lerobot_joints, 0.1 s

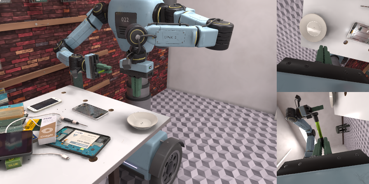R joints 39 36 -70 112 -46 25 6, 325 69 119, -5 100 0, -1 0 -100, 8. L joints 77 59 -78 106 85 -93 -131, 431 305 100, -1 0 -100, 4 -100 0, 2. Torso joints 194. Camera 1041 752 427, -75 -54 -39, -58 81 0
{"right_j1.pos": 39.2, "right_j2.pos": 36.1, "right_j3.pos": -69.9, "right_j4.pos": 112.5, "right_j5.pos": -46.0, "right_j6.pos": 25.0, "right_j7.pos": 5.8, "right_grip.pos": 7, "left_j1.pos": 77.3, "left_j2.pos": 59.0, "left_j3.pos": -78.0, "left_j4.pos": 106.4, "left_j5.pos": 84.6, "left_j6.pos": -93.4, "left_j7.pos": -130.9, "left_grip.pos": 2, "t1.pos": 193.5}

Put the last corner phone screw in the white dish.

{"right_j1.pos": 39.2, "right_j2.pos": 36.2, "right_j3.pos": -69.9, "right_j4.pos": 112.5, "right_j5.pos": -46.0, "right_j6.pos": 25.1, "right_j7.pos": 5.8, "right_grip.pos": 0, "left_j1.pos": 76.0, "left_j2.pos": 59.3, "left_j3.pos": -78.0, "left_j4.pos": 97.8, "left_j5.pos": 83.1, "left_j6.pos": -91.0, "left_j7.pos": -139.7, "left_grip.pos": 4, "t1.pos": 193.5}
